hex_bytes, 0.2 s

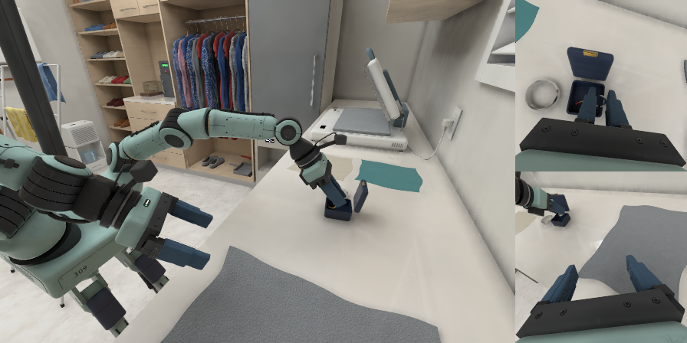R -105 283 306, 81 58 11, 13 0 -99, 88. L 206 342 508, 60 77 -21, -33 0 -94, 21. Camera 407, -1 45 89, 100 3 0

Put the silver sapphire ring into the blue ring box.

8007FF8018008008001058007907FF82080C7CED44
